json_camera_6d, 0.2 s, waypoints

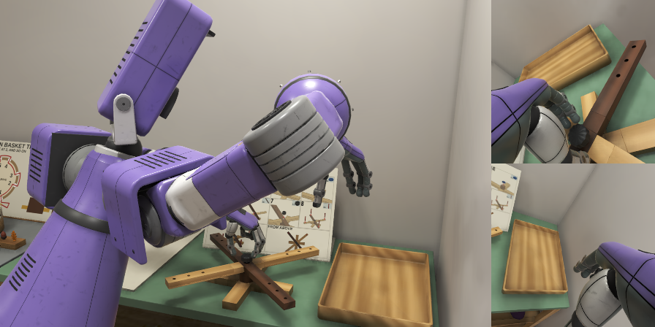R 183 64 986, 0 97 26, 76 -17 63, 96, tips 15 -12 123, 21 106 124, 4 106 125, -13 107 122. L -5 245 1365, 0 96 27, -99 -3 10, 41, tips 15 -19 124, 24 -74 125, 6 -75 125, -10 -41 60. Base. Camera 699, 0 -97 -26
{"right": {"position": [0.183, 0.064, 0.986], "rotation": [-0.649, -0.199, 0.734, 0.761, -0.168, 0.627], "gripper": 0.096, "thumb": [0.015, -0.012, 0.123], "index": [0.021, 0.106, 0.124], "middle": [0.004, 0.106, 0.125], "ring": [-0.013, 0.107, 0.122]}, "left": {"position": [-0.005, 0.245, 1.365], "rotation": [-0.106, 0.264, -0.959, -0.994, -0.027, 0.103], "gripper": 0.041, "thumb": [0.015, -0.019, 0.124], "index": [0.024, -0.074, 0.125], "middle": [0.006, -0.075, 0.125], "ring": [-0.010, -0.041, 0.060]}, "base": [0.000, 0.000, 0.000]}

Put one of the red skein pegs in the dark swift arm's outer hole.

{"right": {"position": [0.182, 0.063, 0.985], "rotation": [-0.649, -0.199, 0.735, 0.761, -0.169, 0.626], "gripper": 0.096, "thumb": [0.015, -0.012, 0.123], "index": [0.021, 0.106, 0.124], "middle": [0.004, 0.106, 0.125], "ring": [-0.013, 0.107, 0.122]}, "left": {"position": [-0.046, 0.215, 1.374], "rotation": [-0.106, 0.263, -0.959, -0.994, -0.028, 0.102], "gripper": 0.040, "thumb": [0.015, -0.019, 0.124], "index": [0.024, -0.074, 0.126], "middle": [0.006, -0.075, 0.125], "ring": [-0.010, -0.040, 0.065]}, "base": [0.000, 0.000, 0.000]}
